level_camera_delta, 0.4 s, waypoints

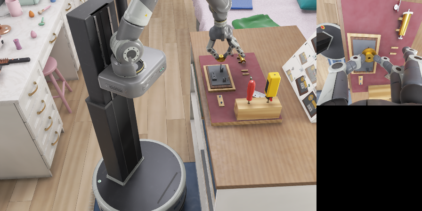R 267 926 1346, 9 100 0, 100 -9 3, 20, tips 0 -22 175, 30 98 175, 0 21 178, -30 106 171. Base. Camera 1066, -4 68 73, 100 6 0

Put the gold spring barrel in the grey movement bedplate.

R501509500500499501485t500521492i500497501m500465482r500494503 B500500500
